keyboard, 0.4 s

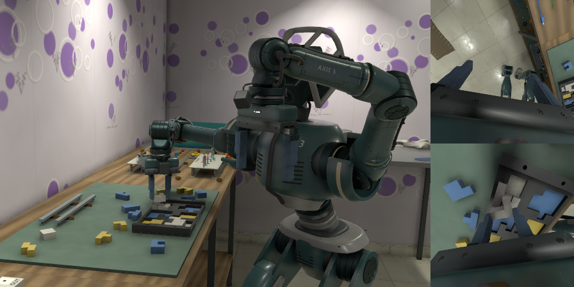R -165 424 1486, -1 100 0, 91 1 41, 40. L 97 192 878, 0 100 0, -66 0 75, 110. Base. Camera 499, 1 17 99, 100 -3 0

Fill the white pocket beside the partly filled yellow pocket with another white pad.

R> d65 s81 q33 x2
